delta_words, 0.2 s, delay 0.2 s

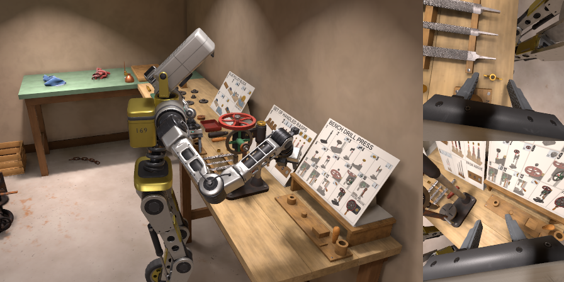R 302 719 1277, 27 79 55, 90 0 -43, 50. L -87 959 1840, 9 90 -42, -97 0 -23, 62. Base. Camera 1005, 1 44 90, 100 -1 0

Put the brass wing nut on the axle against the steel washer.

L right 1 down 6 near 1 tipaway 1 B500500500
